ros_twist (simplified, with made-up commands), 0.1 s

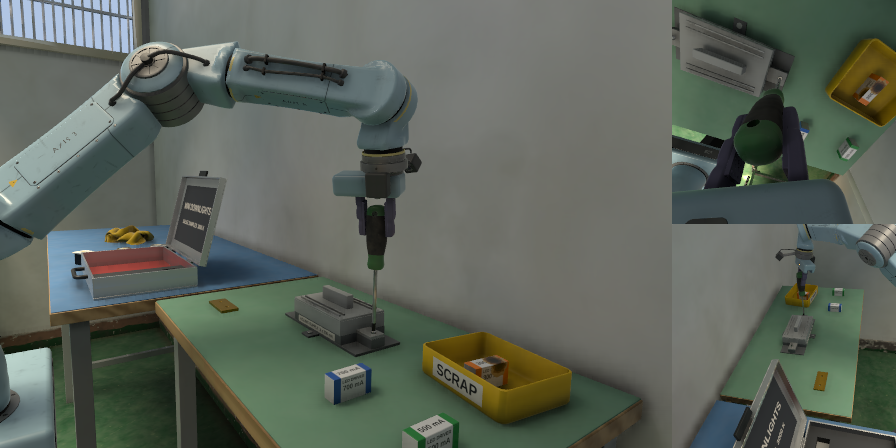R 624 -234 196, 18 12 -98, 54 -84 0, 31. Base. Camera 192 -733 278, 56 82 -12, 83 -56 1

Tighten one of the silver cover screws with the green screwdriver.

twist: {linear: {x: 0.000, y: 0.000, z: 0.020}, angular: {x: 0.03, y: 0.00, z: 0.23}}
gripper: {position: 0.022}
cmd_vel: {linear: {x: 0.000, y: 0.000}, angular: {z: 0.00}}
